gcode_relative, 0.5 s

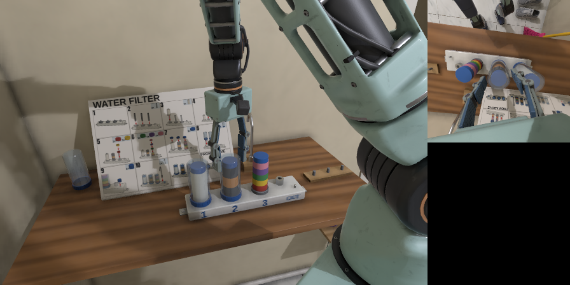R 416 -77 1009, 0 0 -100, 15 99 0, 68. Base. Camera 0 335 1367, 67 -58 -47, -68 -74 -5

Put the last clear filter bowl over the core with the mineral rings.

G91 G1 X7.8 Y9.1 Z38.6 A-0.1 B0.0 C1.9 S67.6
